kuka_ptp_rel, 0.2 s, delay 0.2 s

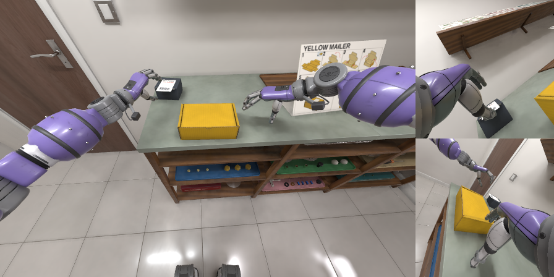R joints 105 56 -88 82 127 -45 -57, 580 -195 966, 11 23 -97, 44 86 26, 96, tips 15 -11 123, 21 103 125, 4 104 126, -13 105 121. L joints 70 49 -50 84 -9 -1 71, 698 215 1005, 72 -32 -61, -57 24 -79, 62, tips 15 -7 125, 21 -84 125, 4 -84 125, -13 -85 122. Torso joints 438. Base. Head 0 50. Camera 161 0 1317, 64 0 -77, 0 -100 0

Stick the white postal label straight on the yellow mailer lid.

R: PTP_REL {A1 0.04, A2 0.04, A3 -0.03, A4 0.13, A5 -0.07, A6 0.06, A7 0.11}
L: PTP_REL {A1 -1.83, A2 -2.82, A3 2.59, A4 2.13, A5 -2.72, A6 -9.70, A7 -0.75}
L: GRIP(52.6)
L: SET_thumb({thumb_x 0.0, thumb_y -2.3, thumb_z 0.0})
L: SET_index({index_x 0.0, index_y 1.1, index_z 0.0})
L: SET_middle({middle_x 0.0, middle_y 1.1, middle_z 0.0})
L: SET_ring({ring_x 0.0, ring_y 0.9, ring_z 0.0})
